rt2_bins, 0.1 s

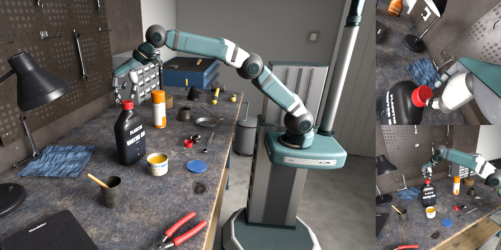R 255 -683 1126, -3 -8 -100, 32 -94 6, 17, tips 15 25 124, 15 68 126, 6 44 74. Camera 1080 -352 1400, -90 -11 -42, -12 99 0

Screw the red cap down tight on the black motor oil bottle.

0 128 128 128 125 134 137 209 128 128 128 128 128 128 128 128 128
